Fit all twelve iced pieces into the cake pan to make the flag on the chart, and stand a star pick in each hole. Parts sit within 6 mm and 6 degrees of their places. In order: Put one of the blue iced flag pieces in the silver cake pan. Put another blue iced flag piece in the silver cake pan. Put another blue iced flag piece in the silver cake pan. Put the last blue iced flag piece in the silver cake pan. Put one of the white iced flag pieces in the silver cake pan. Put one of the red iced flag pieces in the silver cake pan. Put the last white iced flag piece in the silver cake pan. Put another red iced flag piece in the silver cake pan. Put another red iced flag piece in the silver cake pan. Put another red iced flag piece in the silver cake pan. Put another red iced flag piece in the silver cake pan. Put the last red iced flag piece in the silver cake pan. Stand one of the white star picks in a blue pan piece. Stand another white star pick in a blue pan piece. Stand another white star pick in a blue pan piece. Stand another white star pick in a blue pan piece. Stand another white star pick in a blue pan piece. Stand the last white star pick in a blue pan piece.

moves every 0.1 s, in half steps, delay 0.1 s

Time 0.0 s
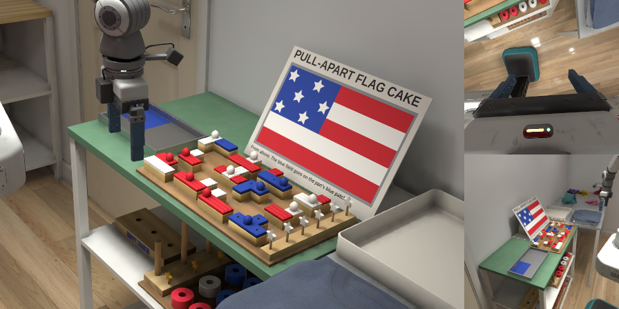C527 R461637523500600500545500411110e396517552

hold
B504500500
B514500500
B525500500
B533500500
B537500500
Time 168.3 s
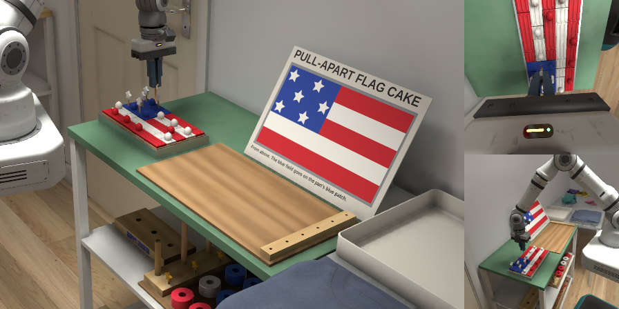C527 R456675688505600494423500436006e425547637

hold
R500502502
hold
hold
R502514500
R502528500
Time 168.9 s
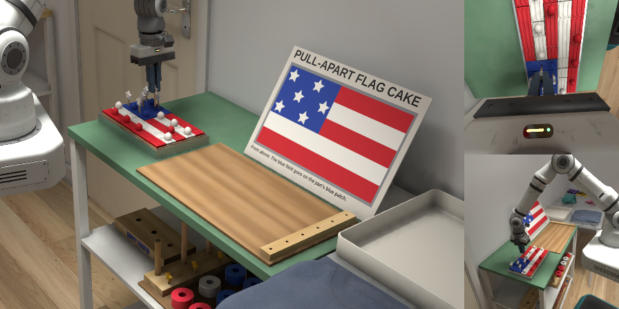C527 R456677689505600494423500436006e426548639

R500530500
R500522500
R500514498
R500512500
R500514500
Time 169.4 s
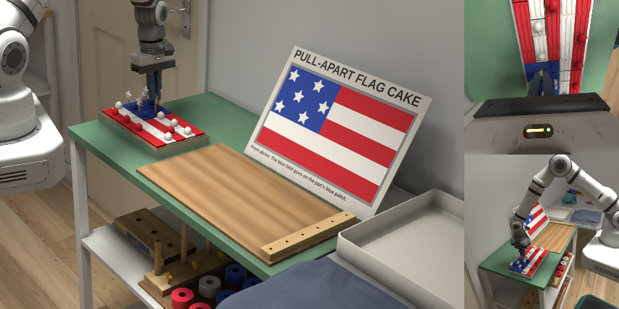C527 R456683689505600494423500436006e427552641

R498516500
R498516500
R500514500
R500508500
hold
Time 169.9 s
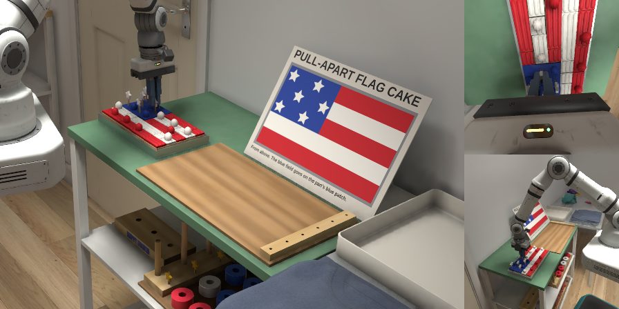C527 R456687689505600494423500436006e428554643

hold
R500504500500500500528
hold
hold
hold
hold
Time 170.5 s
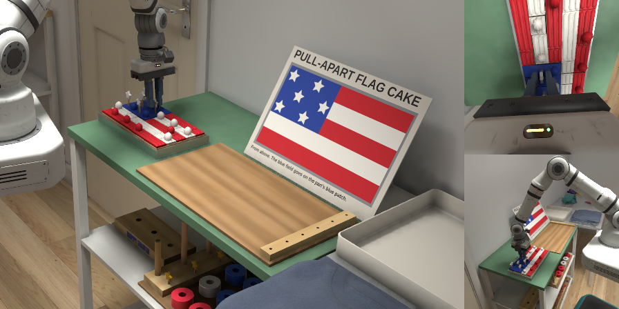C527 R456688689505600494423500436025e428554643

hold
hold
hold
R500482500
R500456500
R500430500500500502500
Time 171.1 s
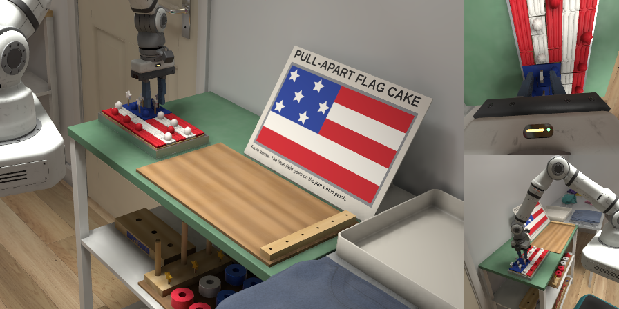C527 R456685689505600494423500436034e427552641

R498416498502500504500
R500410498504500504500
R502410496506500504500
R505428492506500506500
R511458483504500506500
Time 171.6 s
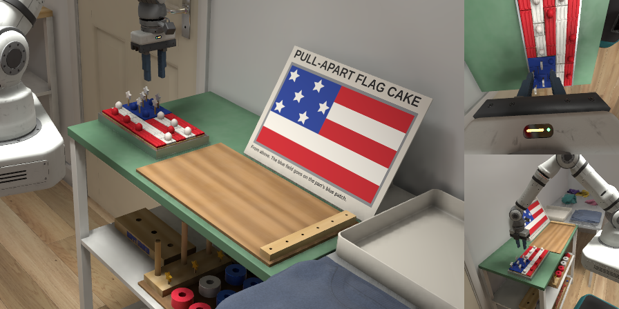C527 R456664688503600498423501436034e423539630

R511484483502500504500
hold
R502498498
hold
hold
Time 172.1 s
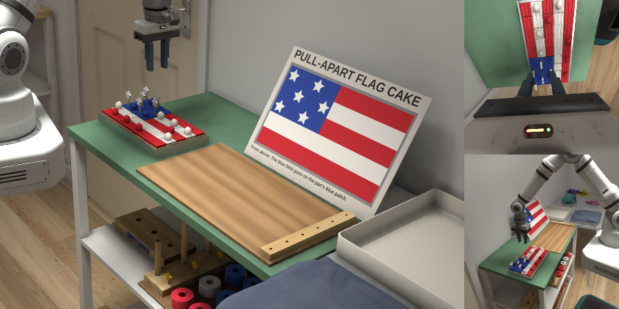C527 R458660686500600500423500436034e424538627

hold
hold
hold
hold
hold
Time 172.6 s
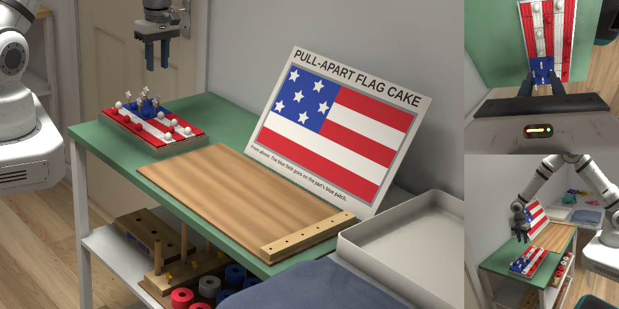C527 R458660686500600500423500436034e424538627

hold
hold
hold
hold
hold
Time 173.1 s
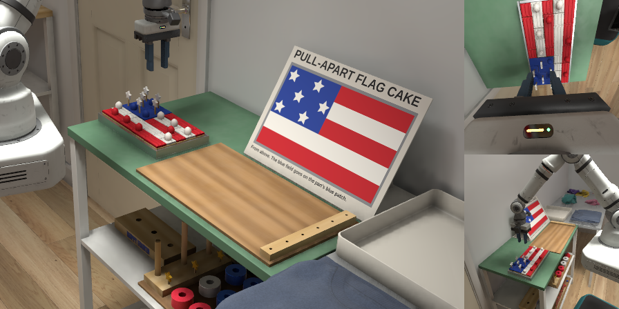C527 R458660686500600500423500436034e424538627

done
